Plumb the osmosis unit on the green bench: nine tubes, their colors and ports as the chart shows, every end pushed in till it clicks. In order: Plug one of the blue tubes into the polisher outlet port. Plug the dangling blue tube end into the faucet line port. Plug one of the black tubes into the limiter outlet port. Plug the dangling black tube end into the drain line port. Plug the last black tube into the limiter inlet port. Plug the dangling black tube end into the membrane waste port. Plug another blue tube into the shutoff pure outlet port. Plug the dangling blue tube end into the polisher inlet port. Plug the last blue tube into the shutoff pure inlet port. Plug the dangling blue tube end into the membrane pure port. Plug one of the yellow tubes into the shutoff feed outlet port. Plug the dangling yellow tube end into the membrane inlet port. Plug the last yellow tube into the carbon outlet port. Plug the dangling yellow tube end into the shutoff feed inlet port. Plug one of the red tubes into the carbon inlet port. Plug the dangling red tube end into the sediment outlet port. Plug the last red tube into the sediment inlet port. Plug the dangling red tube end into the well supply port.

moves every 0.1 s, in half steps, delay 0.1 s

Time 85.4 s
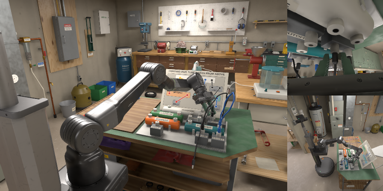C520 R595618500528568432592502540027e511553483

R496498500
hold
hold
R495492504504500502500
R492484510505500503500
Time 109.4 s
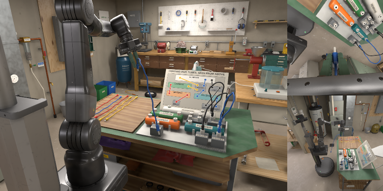C520 R495548497537587468589478541013e445484428

R548566499485508485500
R545572502484504491500
R542574503483502493500
R543572501484502491500
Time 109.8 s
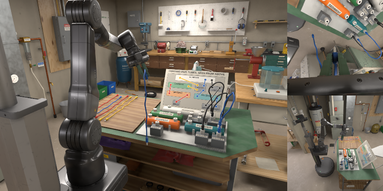C520 R504561497542580457589473537013e449487440

R545570502486502492500
R552562501486500497500
R560552499488500500500
R570540497493500505500
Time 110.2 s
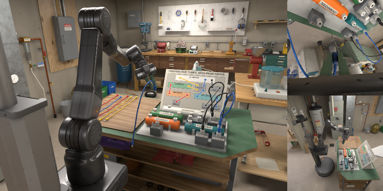C520 R517578497545571446588474539013e455493454

R577532497493500508500
R580530496495500509500
R580528496495500509500
R580526496495498509500
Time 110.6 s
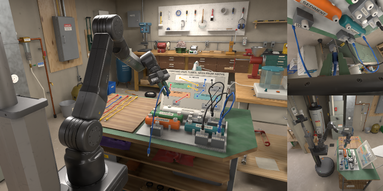C520 R534586497540572443590481539013e465500463

R580528496495498509500
R580528496495500509500
R580528496495500509500
R580526496495500509500
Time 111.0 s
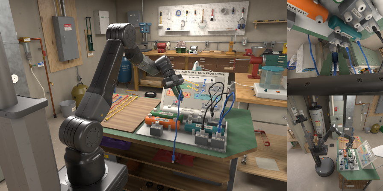C520 R552593497534572440591490540013e478508469

R577526497495500509500
R569530499495498509500
R559534501496498507500
R543536501497500505500
